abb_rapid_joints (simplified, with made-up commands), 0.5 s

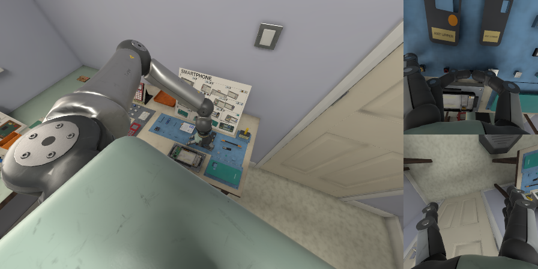R joints -2 132 14 120 -74 41 42, 396 -399 1214, 0 0 -100, 0 100 0, 126, tips 0 -75 145, 23 74 147, 0 74 147, -23 74 147. L joints 87 41 -126 111 -54 -15 -104, 414 223 792, 0 -1 -100, 18 -98 1, 1, tips 0 11 129, 23 -96 134, 0 -8 131, -23 -97 134. Torso joints 789. Base. Head 33 58. Camera 112 37 1501, 44 29 -85, 55 -84 0
T_ROB_R: MoveAbsJ [-1.9,132.4,14.5,119.9,-74.1,41.3,42.3], v10, fine, tool0;
T_ROB_R: g_MoveTo 126.1;
T_ROB_R: Set_thumb [0.0,-75.3,145.1];
T_ROB_R: Set_index [23.0,73.6,146.7];
T_ROB_R: Set_middle [0.0,73.6,146.7];
T_ROB_R: Set_ring [-23.0,73.6,146.7];
T_ROB_L: MoveAbsJ [86.6,41.0,-126.4,110.5,-53.5,-15.1,-104.1], v10, fine, tool0;
T_ROB_L: g_MoveTo 1.0;
T_ROB_L: Set_thumb [0.0,11.1,129.1];
T_ROB_L: Set_index [23.0,-96.5,134.4];
T_ROB_L: Set_middle [0.0,-7.6,130.8];
T_ROB_L: Set_ring [-23.0,-96.6,134.3];
Set_torso [789.4];
Set_base [0.0,0.0,0.0];
Set_head [33.1,58.0];

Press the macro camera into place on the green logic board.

T_ROB_R: MoveAbsJ [-1.9,132.4,14.5,119.9,-74.2,41.3,42.4], v10, fine, tool0;
T_ROB_L: MoveAbsJ [87.4,41.6,-126.2,111.6,-54.3,-14.9,-103.6], v20, fine, tool0;
T_ROB_L: g_MoveTo 0.0;
T_ROB_L: Set_thumb [0.0,8.6,127.2];
T_ROB_L: Set_index [23.0,-86.8,141.3];
T_ROB_L: Set_middle [0.0,-2.5,127.8];
T_ROB_L: Set_ring [-23.0,-91.6,138.4];
Set_base [-0.1,0.0,0.0];
